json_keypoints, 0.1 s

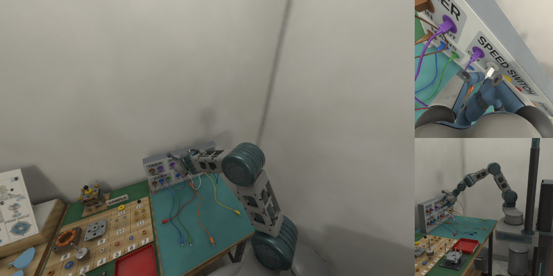R 671 7 180, 71 2 -71, 2 -100 0, 0, tips 0 -10 158, -23 0 94, 0 10 158, 17 0 122. Base. Camera 22 126 762, 79 -35 -51, -41 -91 0
{"arm": {"points": [586.1, 4.7, 265.5, 670.6, 16.8, 180.5, 671.0, -3.7, 180.5], "thumb": [0.0, -9.8, 158.5], "index": [-22.8, 0.0, 93.8], "middle": [0.0, 9.7, 157.5], "ring": [17.2, 0.0, 122.1]}, "base": [0.0, 0.0, 0.000]}

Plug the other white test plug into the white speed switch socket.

{"arm": {"points": [587.0, 4.5, 265.2, 671.5, 16.2, 180.2, 671.9, -3.8, 180.2], "thumb": [0.0, 5.0, 148.5], "index": [-23.7, 0.0, 98.5], "middle": [0.0, -7.6, 147.2], "ring": [24.2, 0.0, 108.2]}}
